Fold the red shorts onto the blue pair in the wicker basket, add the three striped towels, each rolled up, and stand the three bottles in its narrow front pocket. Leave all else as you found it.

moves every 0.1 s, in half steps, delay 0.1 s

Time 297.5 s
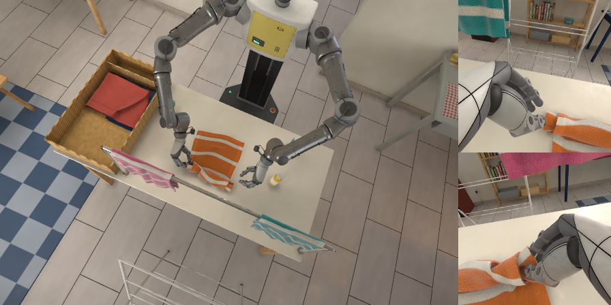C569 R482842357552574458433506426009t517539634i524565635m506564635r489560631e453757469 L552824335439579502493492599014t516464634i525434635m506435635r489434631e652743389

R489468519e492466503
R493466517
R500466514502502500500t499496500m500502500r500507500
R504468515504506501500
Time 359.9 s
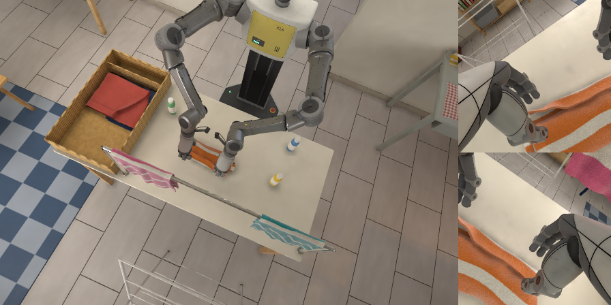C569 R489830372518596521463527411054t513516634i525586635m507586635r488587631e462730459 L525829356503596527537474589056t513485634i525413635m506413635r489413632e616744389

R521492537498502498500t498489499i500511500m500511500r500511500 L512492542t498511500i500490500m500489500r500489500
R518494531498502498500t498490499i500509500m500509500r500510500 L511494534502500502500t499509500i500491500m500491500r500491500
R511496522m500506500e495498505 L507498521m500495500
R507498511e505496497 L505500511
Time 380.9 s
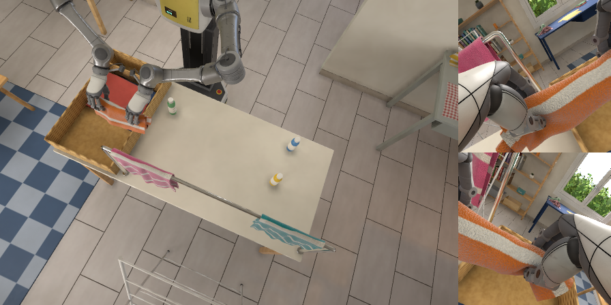C569 R379793409501597474463476410018t516535634i524569635m507569635r489566631e333715509 L415792394482597482536524590017t516467635i525433636m507434636r489439631e519729428

Rt501511497 B504451500
Rt501511497 B504457500
Rt501511497 B503463500
Rt501511497 B503469500
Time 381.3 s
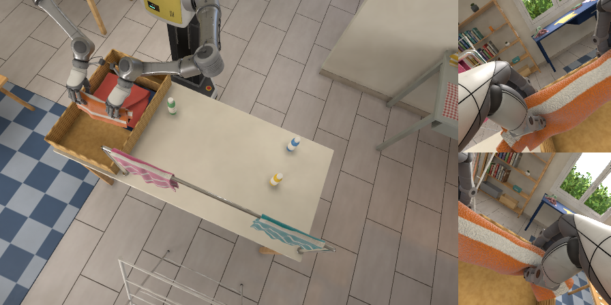C569 R359793415501597474463476410018t516535634i524569635m507569635r489566631e314715515 L395792401482597482536524590017t516467635i525433636m507434636r489439631e500729433

Rt501511497 B502475500
Rt501511497 B502482500
Rt501511497 B501490500
Rt501511497
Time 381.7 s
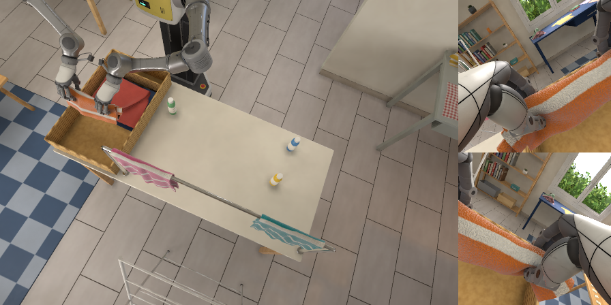C569 R350793418501597474463476410018t516535634i524569635m507569635r489566631e306715518 L385792404482597482536524590017t516467635i525433636m507434636r489439631e492729436

Rt501511497
Rt501511497
Rt501511497
Rt501511497
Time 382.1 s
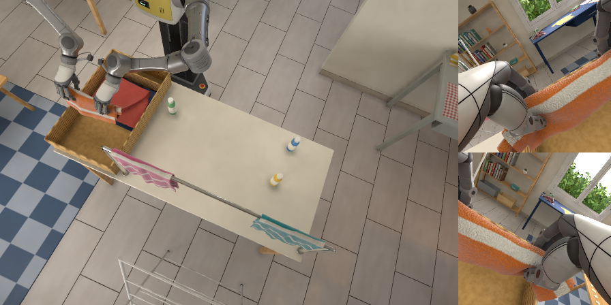C569 R350793418501597474463476410018t516535634i524569635m507569635r489566631e306715518 L386793404481597482536524590017t516467635i525433636m507434636r489439631e492729436

Rt501511497
Rt501511497
Rt501511497
Rt501511497
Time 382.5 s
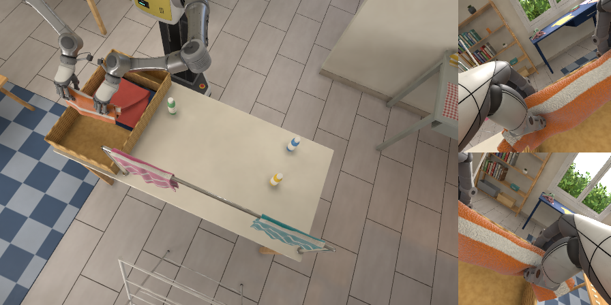C569 R350793418501597474463476410018t516535634i524569635m507569635r489566631e306715518 L385793404482597482536524590017t516467635i525433636m507434636r489439631e492729436

Rt501511497
R500500500t501511497 L500500500
R501512496t501511497 L501512494
R502526488t501511497 L500526488
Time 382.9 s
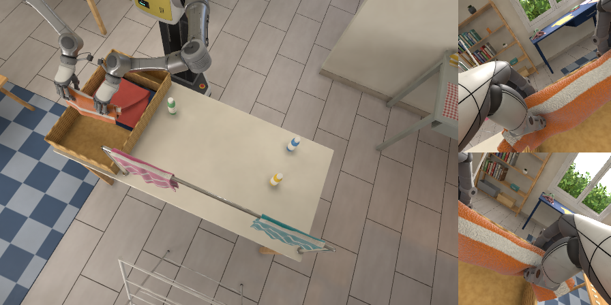C569 R350793418501597474463476410018t516535634i524569635m507569635r489566631e306716517 L385793403482597482536524590017t516467635i525433636m507434636r489439631e492730436

R501542480498500502500t501511497 L499542480498502502500
R499554478t501511497 L499554476
R497556479496502499500t501511497e510550475 L499558478498500502500e488544496
R498554484t501511497 L498556484498500502500e488540496
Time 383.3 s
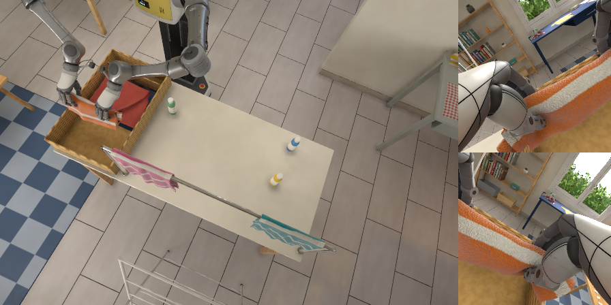C569 R350803413500596474463476410018t516535634i524569635m507569635r489566631e308725512 L385804398481596481537525590017t516467635i525433636m507434636r489439631e491738435

R497556490496500501500t501511497 L497556490496502501500e486546498
R497558493t501511497 L497558493
R497558495t501511497 L497558495
R497556495t501511497 L499556494
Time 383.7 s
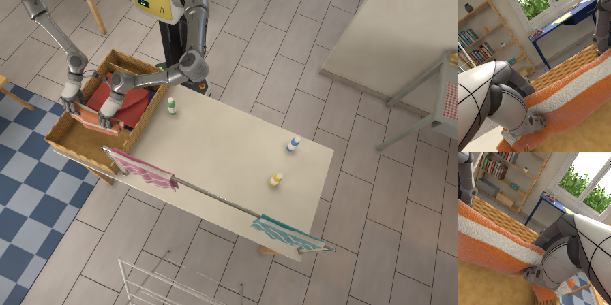C569 R349817410500596472463474411018t516535634i524569635m507569635r489566631e309736509 L384817395481596480537526589017t516467635i525433636m507434636r489439631e488748435

R497550493498500502500t501511497e510546487 L499550492498500502500
R497544492t501511497e512540488 L497542493e493528505
R495534489t501511497e512536490 L495534489e485530504
R494526485t501511497e512532490 L492526485e481528503
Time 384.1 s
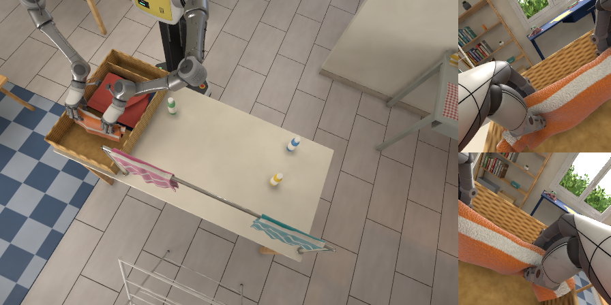C569 R348828408499596472464473411018t516535634i524569635m507569635r489566631e310744507 L383827393480596479537527589017t516467635i525433636m507434636r489439631e486755436

R491522480t501511497e514528488 L493524481e479524503
R491520479t501511497e516524488 L491518477e479518503
R491518477t501511497e514524486 L491518477e479518505
R489514476t501511497e516524486 L492516475e477518505
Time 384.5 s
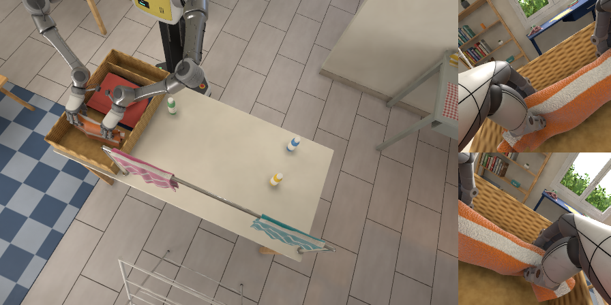C569 R346833403499596471464473411018t516535634i524569635m507569635r489566631e313749505 L381833388480596479537527589017t516467635i525433636m507434636r489439631e483759436

R489512476t501511497e518520486 L490512474
R490514474t501511497 L490512474
R490514474t501511497 L490514474
R490512474t501511497 L490514474
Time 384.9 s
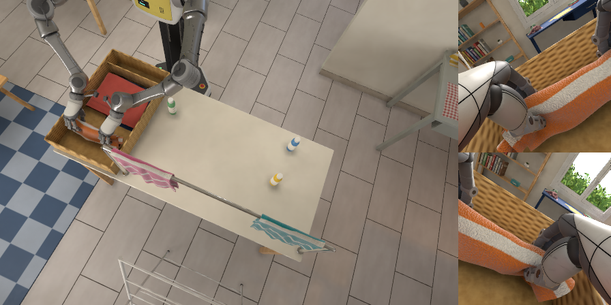C569 R343837397499596472464473411018t516535634i524569635m507569635r489566631e316753503 L379837382480596479537527589017t516467635i525433636m507434636r489439631e478762437

R490510474t501511497 L490512474
R488510474t501511497 L490510474
R488512474t501511497 L492510475
R490512474t501511497 L489510476
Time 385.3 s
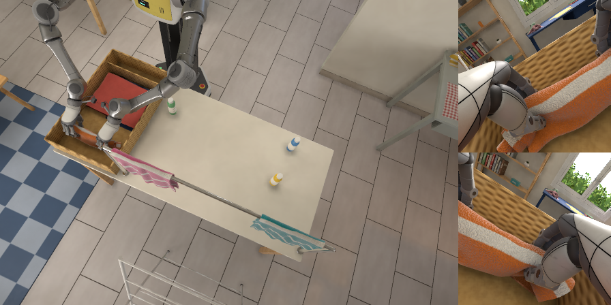C569 R340840390499596472464473411018t516535634i524569635m507569635r489566631e320757500 L376840376480596480537527589017t516467635i525433636m507434636r489439631e473766439

R489512476t501511497e529524484 L490510474e466516511
R491512479t501511497e531524484 L491512477e464516511
R493510479t501511497e531526484 L493512479e464520513
R491510480t501511497e530528486 L493510481e466522513
